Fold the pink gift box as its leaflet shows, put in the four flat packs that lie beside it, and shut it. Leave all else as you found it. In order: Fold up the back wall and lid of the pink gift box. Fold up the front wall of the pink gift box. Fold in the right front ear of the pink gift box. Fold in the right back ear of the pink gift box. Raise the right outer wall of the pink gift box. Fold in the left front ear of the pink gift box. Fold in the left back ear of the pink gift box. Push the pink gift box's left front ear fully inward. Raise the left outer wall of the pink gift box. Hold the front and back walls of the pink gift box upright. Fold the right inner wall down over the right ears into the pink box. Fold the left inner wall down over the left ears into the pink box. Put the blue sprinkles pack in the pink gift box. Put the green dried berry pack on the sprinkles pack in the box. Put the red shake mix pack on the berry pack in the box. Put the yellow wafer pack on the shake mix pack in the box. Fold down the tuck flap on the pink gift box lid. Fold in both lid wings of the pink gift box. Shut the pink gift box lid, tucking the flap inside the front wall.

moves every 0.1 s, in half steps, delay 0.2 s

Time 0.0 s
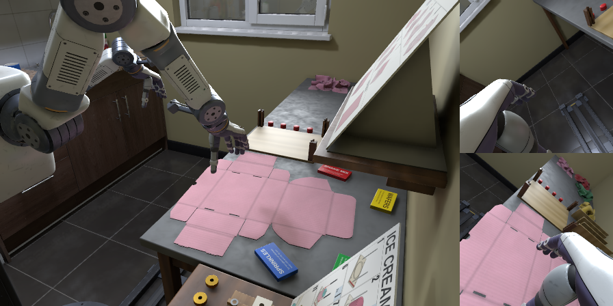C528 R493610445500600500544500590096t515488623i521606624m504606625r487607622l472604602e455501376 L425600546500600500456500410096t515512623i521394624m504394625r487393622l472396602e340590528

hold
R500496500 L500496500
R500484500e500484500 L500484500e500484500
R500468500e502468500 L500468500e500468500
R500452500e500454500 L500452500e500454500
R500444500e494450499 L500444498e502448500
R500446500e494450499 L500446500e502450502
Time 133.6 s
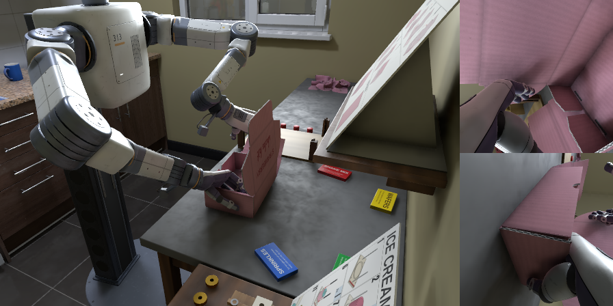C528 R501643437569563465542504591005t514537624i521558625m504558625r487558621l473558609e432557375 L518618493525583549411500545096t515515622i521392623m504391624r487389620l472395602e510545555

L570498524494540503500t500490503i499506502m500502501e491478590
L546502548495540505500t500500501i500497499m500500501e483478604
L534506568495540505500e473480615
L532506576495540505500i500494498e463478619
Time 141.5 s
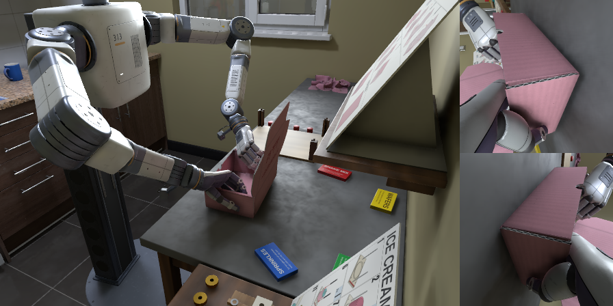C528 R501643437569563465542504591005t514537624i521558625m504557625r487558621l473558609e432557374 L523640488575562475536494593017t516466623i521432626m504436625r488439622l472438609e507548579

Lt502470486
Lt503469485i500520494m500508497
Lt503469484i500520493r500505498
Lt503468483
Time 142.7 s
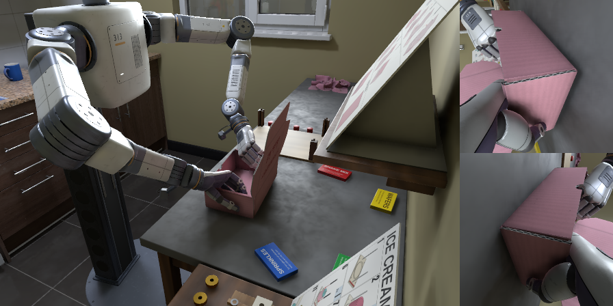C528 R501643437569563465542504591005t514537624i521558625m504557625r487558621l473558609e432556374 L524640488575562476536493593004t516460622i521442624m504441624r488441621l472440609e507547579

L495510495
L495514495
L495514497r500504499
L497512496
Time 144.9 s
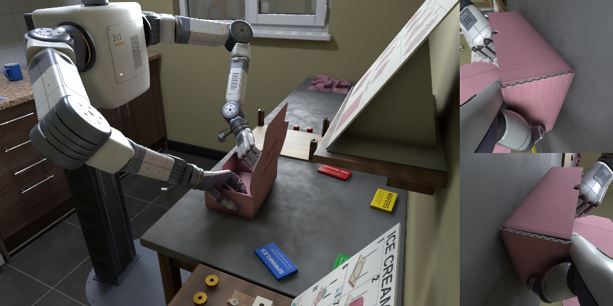C528 R501643437569563465542504590006t514537624i521558625m504557625r487558621l473558609e433557375 L524643488574562475536494593005t514462622i521443624m504442624r487442621l472441609e506551579

Lt503488496i500503499m500501500
L500522498t503490497i500502499
Lt503491497m501500500
L500524498t503492498i500501500
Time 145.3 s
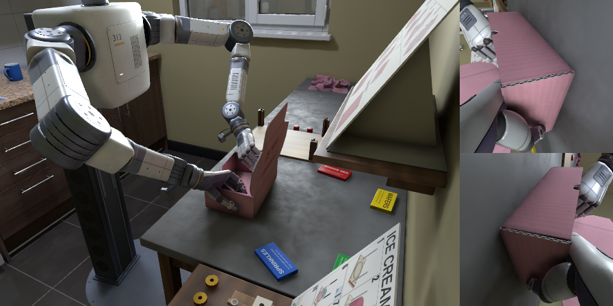C528 R501643437569563465542504590006t514537624i521558625m504557625r487558621l473558609e433557375 L524643488574563475536494593006t513463623i521442624m504442624r487443621l472441609e506551579

L500524500t503492498
Lt503492498
Lt503492498m499499500
Lt503493498
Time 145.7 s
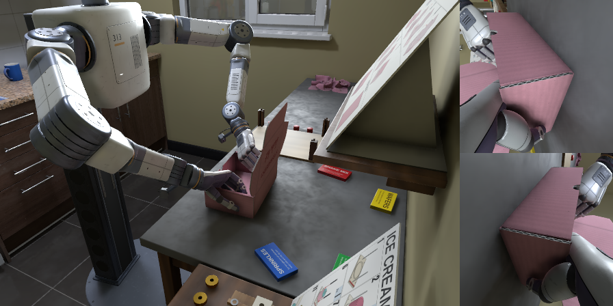C528 R501643437569563465542504590006t514537624i521558625m504557625r487558621l473558609e433557375 L524643488573563476536494593007t513464623i521442624m505442624r487443621l472441609e506551579

hold
Rt503510497i500498499m500497499 Lt503494498i500500499
Rt501505499i500499500m500499500 Lt501497499i500501500
Rt500499500i500501500m500501500 Lt500501500i500499500r500499500
Rt500498500i500503500m500503500r500503500l500503500 Lt500503500i500497500m500497500r500497500l500497500
Rt501496500i500505500m500505500r500505500l500505500 Lt500503500i500496500r500496500l500496500
Rt501493500i500506500m500507500r500507500l500508500 Li500497500m500497500l500496500
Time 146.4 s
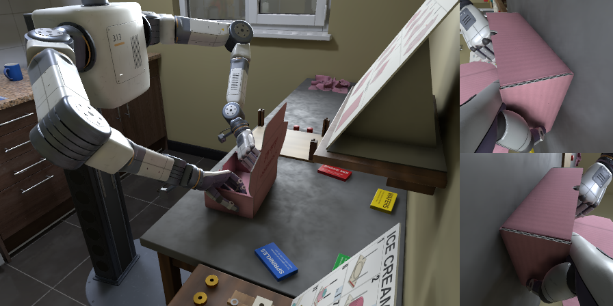C528 R501643437569563465542504590008t513535625i521558625m504558625r487558621l473558609e433557375 L524644488573564476537494593009t513465623i521442624m504441624r487442621l472441609e506551579

Rt501494500i500505500l500507500 Lt501503500r500495500l500494500
Rl500505500 Lt501503501i500498501m500498501l500494500
Rt501499500 Lt502503501i500497501m500498501r500496501
Lm500498501
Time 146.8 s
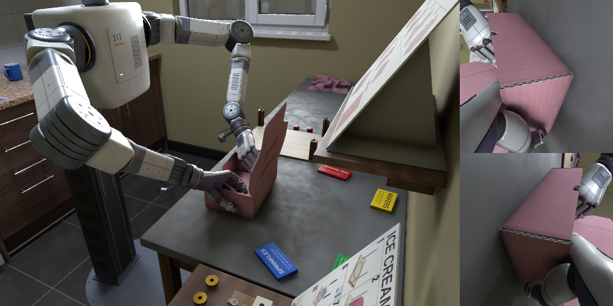C528 R501643437569564465542504591022t514528624i521565625m504565625r487565621l473567609e433557375 L524644488573564475537494593017t513469623i521438624m504437624r487436621l472434609e506551579

Rt500498500i500502500m500502500r500503500l500502500 Lt501503501i500497501m500497501r500497500l501498500
R502506498t500494500i500506500m500506500r500506500l500506500 L502516502t501507500i500493500m500493500r500494500l501494500
R502500498 L502512502i500494500r500494500
R502496498 L502506502
R502494500t500499500 L503502504
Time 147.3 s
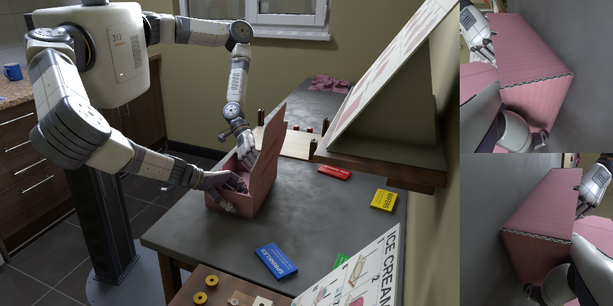C528 R501643437569564465542504591029t515524624i521569625m504569625r487570621l472572609e432556374 L524644488573564475537494593029t515475624i521431625m504431625r487431622l473428609e506551579

R502490500 L502498502
R500488500 L500496502
R500492500 L500496502
hold
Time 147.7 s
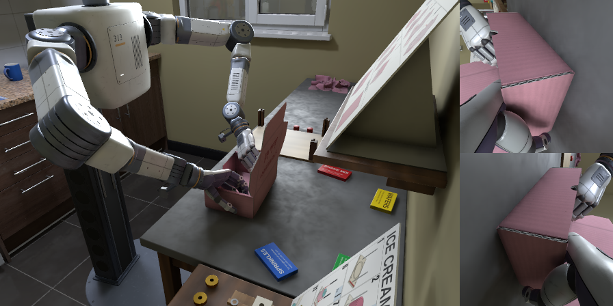C528 R501641437569563465542504591034t515522624i521571625m504571625r487571621l472574609e432555374 L524643488574563475537494593033t515477624i521429625m504429625r487428622l473426609e506551579

hold
hold
R500480498513498508500 L502486498502500512500
R499460496527498518500 L502470498506498525500
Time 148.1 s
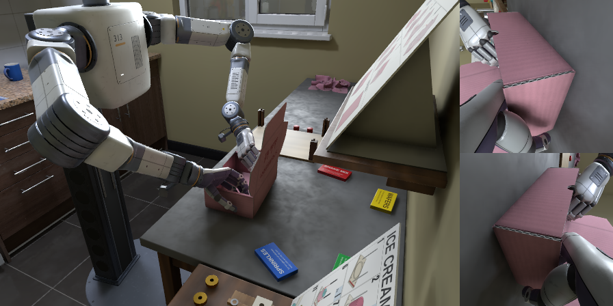C528 R501641437570563465542504591034t515522624i521571625m504571625r487571621l472574609e432555374 L524642488575562475537493593034t515477624i521429625m504429625r487428622l473426609e506551580

R501448494534498523500 L502458498507498533500
R497454492534498523500 L498460498507498535500
R490454487535496519500 L498462500507500535500
R481456483535496517500 L500462500507500535500
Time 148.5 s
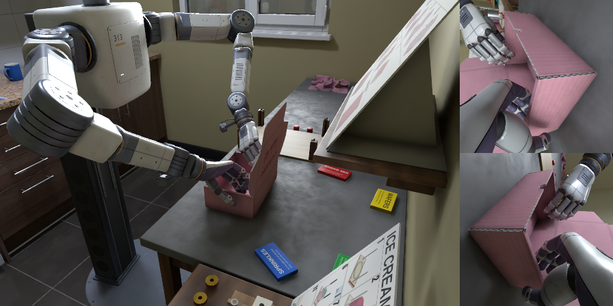C528 R500633437561577480541491591034t515522624i521571625m504571625r487571621l472574609e426546370 L524636488561576479537497593034t515477624i521429625m504429625r487428622l473426609e508539578

R480472475530496522500 L500462502509498535500
R486492472522496527500 L499462504509498533500
R493508481511496523500 L502470512511500533500
R499516492 L505482519513500534500
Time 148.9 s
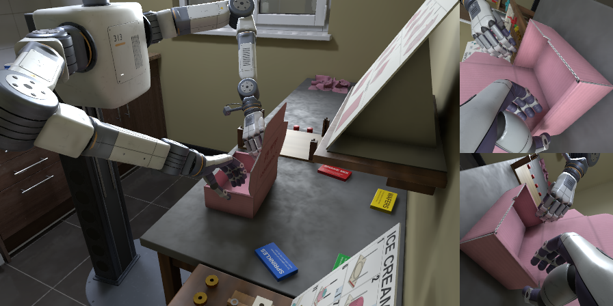C528 R496627433549587499541478589034t515522624i521571625m504571625r487571621l472574609e417541366 L522629489541590484536500593034t515477624i521429625m504429625r487428622l473426609e508525574

R500518500 L511492523513500532500e499488494
R500516498 L511502523513500530500e501508504
R498516498 L507510517509500521500e503520506
R497518496 L503516508e503520504
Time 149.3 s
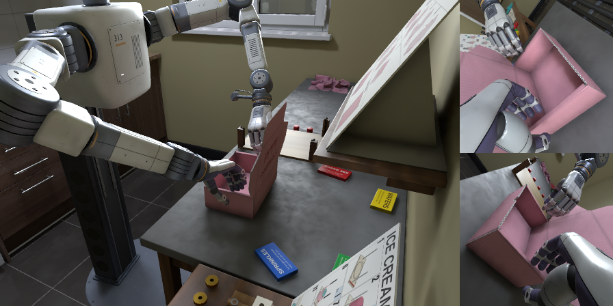C528 R496629432544590501541479589034t515522624i520572625m504571625r487571621l472574609e417542366 L523627493520598492537501593034t515477624i521429625m504429625r487428622l473426609e507522573

R499522496 L502518502e503520504
R501518496i501498500 L502516500
L502518502
Ri502497501 L504522501i500498501
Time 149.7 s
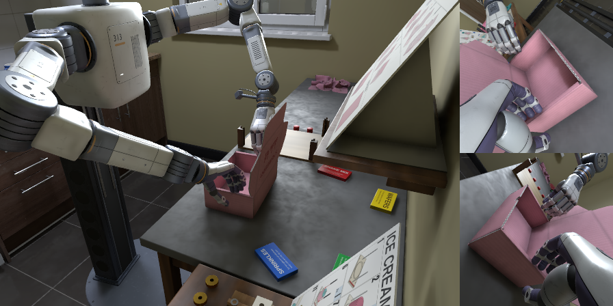C528 R496631432545589502541478589035t515522624i520574625m504571625r487571621l472574609e417544366 L523628494516599493537501593033t515477624i521430625m504429625r487428622l473426609e508525574

Ri502496501 L505526503e501520506
Ri502495500 L507524503e501520506
Ri502494500
Li501496501
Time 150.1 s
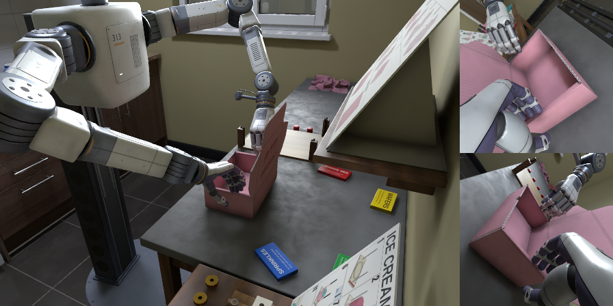C528 R496631432545589502541478588035t515522624i520574626m504571625r487571621l472574609e416544366 L523629494516598492537502593033t515478624i521431624m504429625r487428622l473426609e508527575

Ri502494500 Li501496502
hold
Ri501493499 L505524503
Li500495502
hold
R497500496498502502500t500489500i502505500m500512500r500512500l500512500 L505510503504496499500t500512500i501481501m500487500r500488500l500488500
R496470499501508504500t500482500i502515500m500518500r500515501l501515500 L501484504504490499500t500518500i501471499m500482500r500482500l500484500e495472505
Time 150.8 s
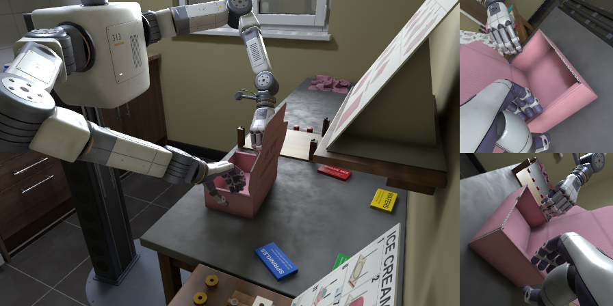C528 R496630432545589502541477588035t515522624i521573626m504571625r487571621l472574609e416544366 L523629494515599492537502593033t515478624i521430625m504429625r487428622l473426609e507528577

R488448502503516504500i502517499r500515500 L497466505504480501500i501471498r500485500e491456507
R476444504506526501500i500513499r500509500e485444496 L489456508503470506500i500492499e489444506
R460460506508532501500i498504500l500502500e479462495 L480466513503466508500i499506500l500498499e490446498
R458472506510530500500i498500500l499502500e475478494 L480478515503470506500i499509500e490454498
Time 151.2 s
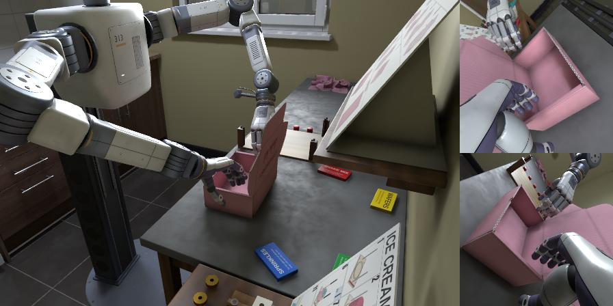C528 R494624432544590500548477585067t515506625i523588625m504588625r487587622l473588609e414536365 L523625495514599495527501596073t515494624i522401625m504412625r487411622l473410609e506521578

R462482504509526503500l499502499e471492494 L484484515501472506500i500506500e489466506
R474492502507518503500e477498495 L486490516501476506500e490482516
R488496502 L484490515501478506500e491492522
R496500503500502500500 L484492515501480506500e491498524
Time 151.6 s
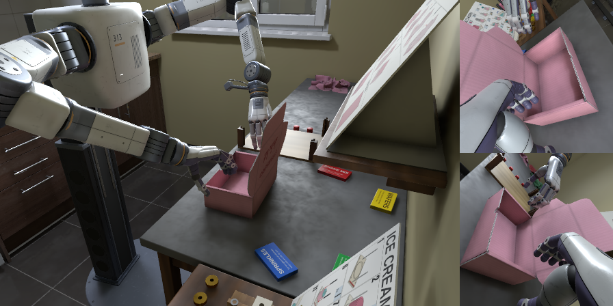C528 R486618433543590497564472572070t515504624i521589625m504589625r487590622l473589609e409533364 L519620498510599499507501600070t515496624i521410625m504411625r487410622l473412609e504514580

L486492514501480504500e491500524
L491496509500486502500e494500517
L496498503e497500509
Le500502500
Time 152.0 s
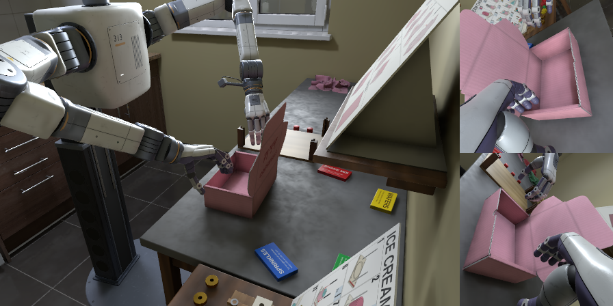C528 R485618433542591497566472570070t515504624i521589625m504589625r487590622l473588610e408533364 L516619501507600500495500600070t515496624i521411625m504411625r487410622l473412609e502514583

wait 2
R500500500
hold
B500499507
B500496521
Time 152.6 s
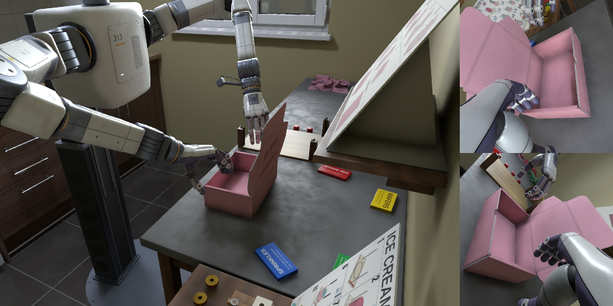C528 R485618433542591497566472570070t515504624i521589625m504589625r487590622l473588610e409533364 L515618502507600500492500600070t515496624i521411625m504411625r487410622l473412609e502514584

B499492539
B498489553
B497488562
B496487565
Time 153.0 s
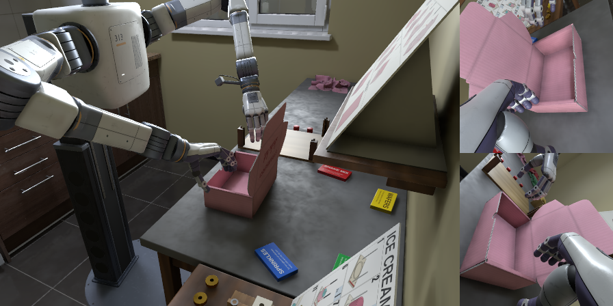C528 R490618438542591500560472575070t515504624i521589625m504589625r487590622l473588610e422533364 L515618509507600501484500599070t515496624i521411625m504411625r487410622l473412609e493514592

B496488561
B497490550
B498494535
B498497517
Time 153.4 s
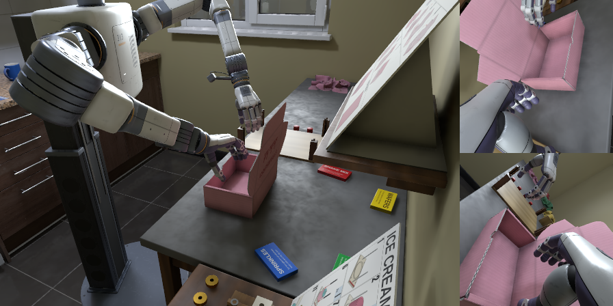C528 R498618453542591508545472585070t515504624i521589625m504589625r487590622l473588610e444533367 L509618527507600502466500594070t515496624i521411625m504411625r487410622l473412609e473514604

hold
hold
hold
hold
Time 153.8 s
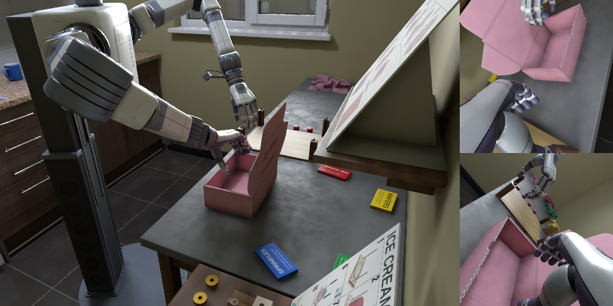C528 R499618457541591510541472587070t515504624i521589625m504589625r487590622l473588610e447533367 L507618531507600502462500592070t515496624i521411625m504411625r487410622l473412609e469514606

hold
hold
hold
hold
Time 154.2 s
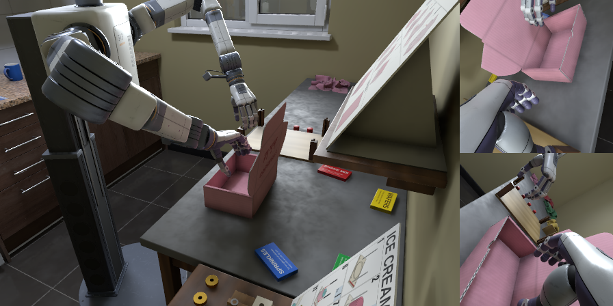C528 R499618457541591510541472587070t515504624i521589625m504589625r487590622l473588610e447533367 L507618531507600503462500592070t515496624i521411625m504411625r487410622l473412609e469514606

hold
R500500502502500500500
R499496506506500501500
R496490511510500502500
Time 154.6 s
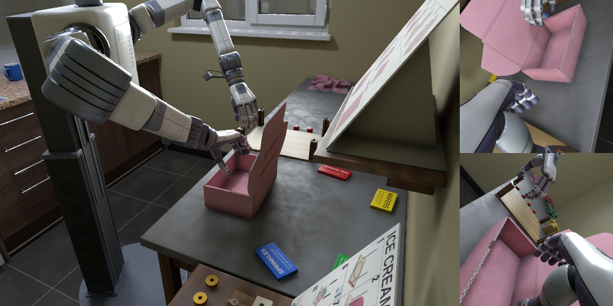C528 R499618457541590510541472587070t515504624i521589625m504589625r487590622l473588610e447533367 L507618531507600503462500592070t515496624i521411625m504411625r487410622l473412609e469514606

R492486515517500506500
R491482518523500507500e476520485
R488476516528502508500e469522484
R485474510530502510500e457526482 Le500498500
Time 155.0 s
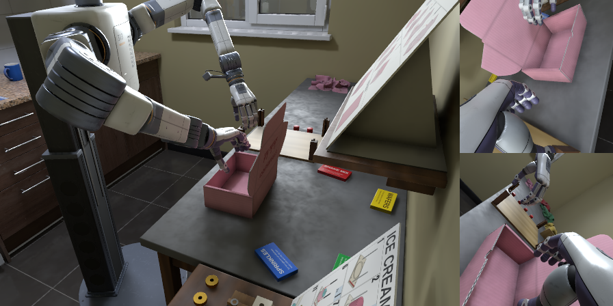C528 R498616460539590520542464583070t515504624i521589625m504589625r487590622l473588610e444537365 L507618531507600503462500592070t515496624i521411625m504411625r487410622l473412609e469514606

R482474503528502514500
R480478491525502516500
R477482479519502517500
R476490463513504520500
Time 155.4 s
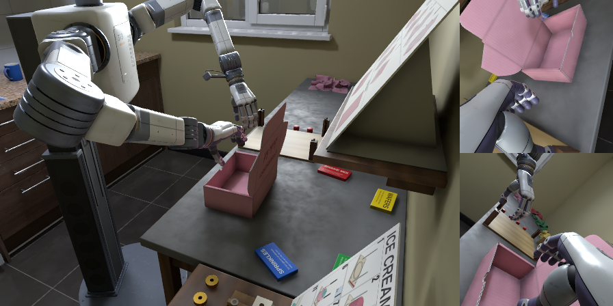C528 R494610461531588536547452574070t515504624i521589625m504589625r487590622l473588610e434542362 L507618531507600503462500592070t515496624i521411625m504411625r487410622l473412609e470514605

R476496449506506523500e429502484
R476506435498510525500e429492488
R476512423490516526500e432484490
R479516414484520525500e432480492
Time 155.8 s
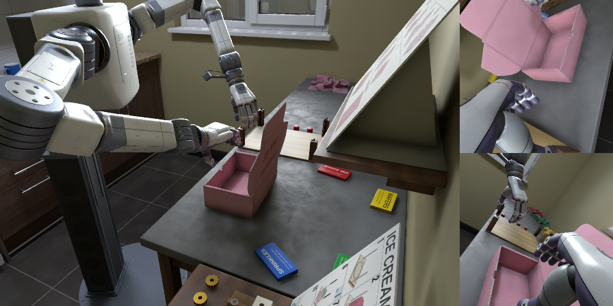C528 R490609453521589540555455570070t515504624i521589625m504589625r487590622l473588610e423543359 L507618531507600502462500592070t515496624i521411625m504411625r487410622l473412609e470514605

R482516406478524526500e437476495
R485514399473526524500e445466498 Le498502502
R489510399473528520500e454460501
R488510397470528519500e462458504
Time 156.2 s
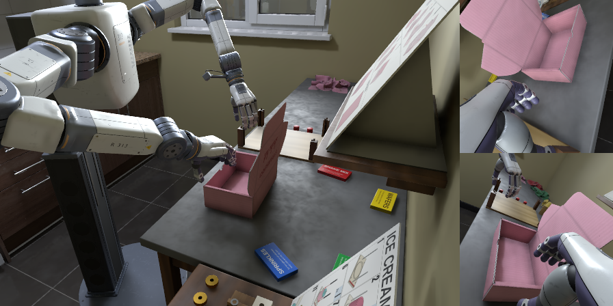C528 R485613433509596525573476564070t515504624i521589625m504589625r487590622l473588610e407538357 L507618531507600503462500593070t515496624i521411625m504411625r487410622l473412609e470514606

R494500404472528514500e466458503
R495496426477522510500e476470504
R497494442483518505500e483476505
R498496462488512502500
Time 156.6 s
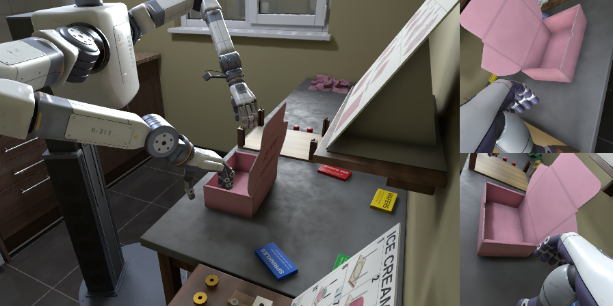C528 R482614414501600506585496552070t515504624i521589625m504589625r487590622l473588610e400530358 L507618531507600503462500592070t515496624i521411625m504411625r487410622l473412609e469514606

R499498480492506501500
hold
hold
hold
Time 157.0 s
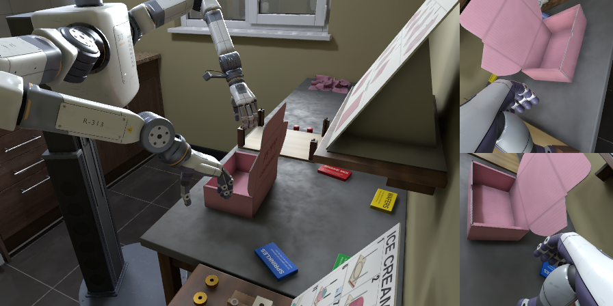C528 R482613408500600500588500547070t515504624i521589625m504589625r487590622l473588610e398528358 L507618531507600503462500592070t515496624i521411625m504411625r487410622l473412609e469514606

hold
hold
R498500500
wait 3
R534524487
R569546473
R590560466
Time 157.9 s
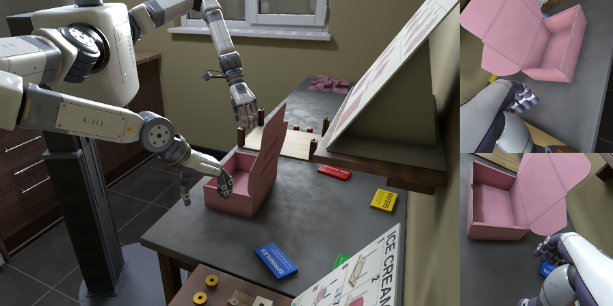C528 R482613408500600500588500547070t515504624i521589625m504589625r487590622l473588610e400529358 L507618531507600503462500592070t515496624i521411625m504411625r487410622l473412609e469514606

R590558466500502500500
R586554467500502500500
R580552466
R576550466
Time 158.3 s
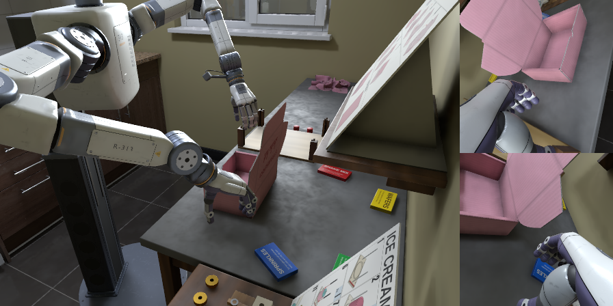C528 R497624402500600500588500547070t515504624i521589625m504589625r487590622l473588610e411539357 L507619531507600503462500592070t515496624i521411625m504411625r487410622l473412609e469514606

R574550467
R574548467
R568544467
R543528479
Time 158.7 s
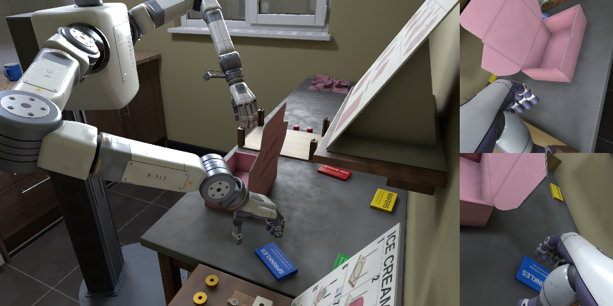C528 R513634396499600500588500547070t515504624i521589625m504589625r487590622l473588610e423550360 L507618531507600503462500592070t515496624i521411625m504411625r487410622l473412609e469514606

hold
hold
hold
hold
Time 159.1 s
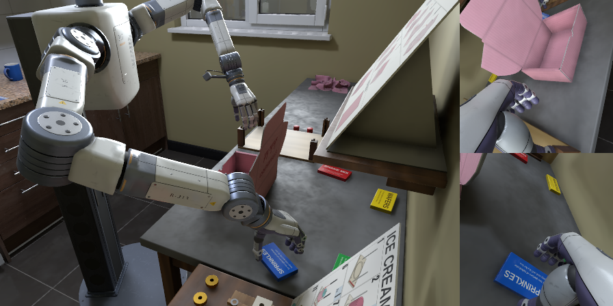C528 R522640391500600500588500547070t515504624i521589625m504589625r487590622l473588610e430557363 L507619531507600503462500592070t515496624i521411625m504411625r487410622l473412609e469514606

hold
hold
R502500500
hold
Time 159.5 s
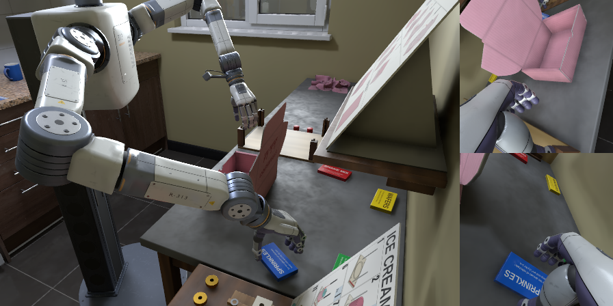C528 R522640391500600500589500547070t515504624i521589625m504589625r487590622l473588610e430556363 L507618531507600503462500592070t515496624i521411625m504411625r487410622l473412609e469514606

hold
R500500498
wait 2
R500516502
R502532502500498500500
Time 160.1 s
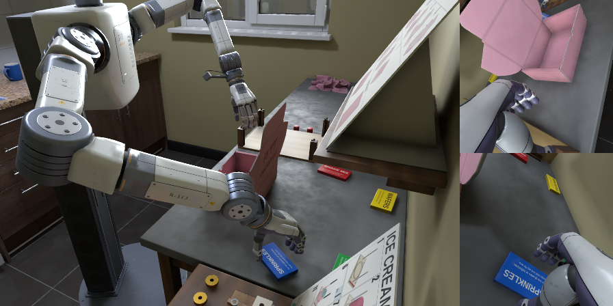C528 R522640391500600500588500547070t515504624i521589625m504589625r487590622l473588610e430557363 L507618531507600503462500592070t515496624i521411625m504411625r487410622l473412609e469514606

R502540502
R502534500
R500522500
hold
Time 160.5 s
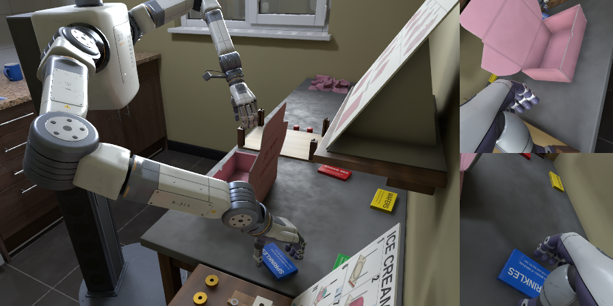C528 R523647391500600500588500547070t515504624i521589625m504589625r487590622l473588610e432560364 L507618531507600503462500592070t515496624i521411625m504411625r487410622l473412609e469514606

hold
Rt500505500i500494500m500495501r500495500l499498500
Rl499498500
Ri500495500r500495500l499500499
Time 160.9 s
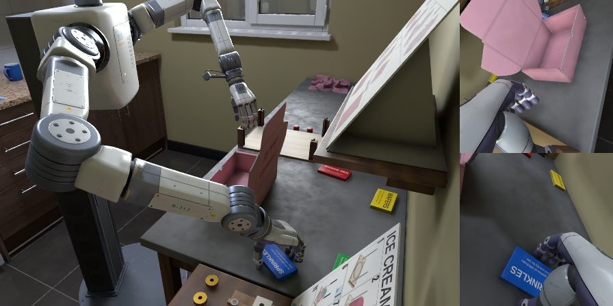C528 R523647391500600500588500547068t515505624i521588625m504588625r487589622l473586610e432561364 L507618531507600503462500592070t515496624i521411625m504411625r487410622l473412609e469514606

Rt500504500i500495500m500495500r500495500
Rt500504500i500495500m500495500r500495500
Rt500504500i500495500m500495500r500495500
Rt500504500i500495500m500495500r500495500l499508498
